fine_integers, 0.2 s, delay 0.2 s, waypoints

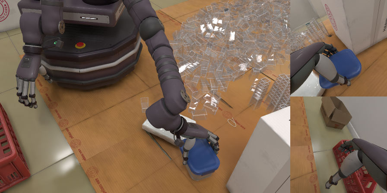R 533 27 251, 0 0 -100, 100 0 0, 114, tips 15 -24 137, 21 109 141, 4 109 141, -13 110 136, -28 111 118. L 622 634 117, 19 20 -96, 47 -88 -9, 105, tips 17 12 141, 21 -108 140, 4 -108 140, -13 -108 136, -28 -108 119. Camera 1126 530 895, -70 -13 -70, -18 98 0
53273,2667,25107,-22217,-22211,47,11420,1511,-2437,13742,2105,10921,14063,394,10946,14055,-1255,10999,13595,-2808,11108,11815,62218,63426,11656,-28821,-7037,-3562,10465,1697,1173,14063,2085,-10785,13979,430,-10799,14046,-1267,-10808,13624,-2787,-10778,11949

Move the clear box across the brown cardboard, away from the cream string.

53269,2678,25165,-22213,-22216,21,11420,1511,-2436,13742,2106,10920,14064,393,10946,14055,-1256,10998,13595,-2808,11107,11815,62088,56950,13741,-30019,-2198,-3825,9028,1097,-521,14162,2083,-9062,14190,394,-9784,14137,-1167,-10401,13723,-2688,-10356,12170
